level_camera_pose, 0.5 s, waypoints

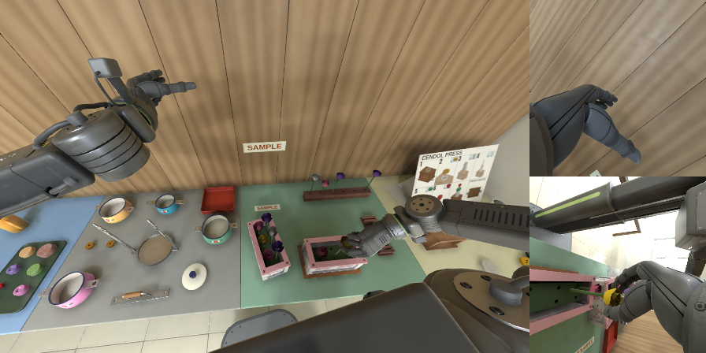R 245 516 203, -46 80 40, -64 2 -76, 30, tips 13 17 105, 20 60 106, 5 60 106, -8 34 54, -18 33 49. L -181 135 377, 55 4 83, 84 -1 -55, 81, tips 13 10 103, 18 -89 104, 3 -90 105, -11 -90 102, -24 -88 86. Base. Camera 726, 0 74 67, 100 0 0
R561629301454580540436502424030t500500500i500500500m500500500r500500500l500500500 L455534344555504583584499445081t500500500i500500500m500500500r500500500l500500500 B500500500

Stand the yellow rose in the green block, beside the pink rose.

R562637301456581539436502424028t500502500i500499500 L455534344555503583584499445081
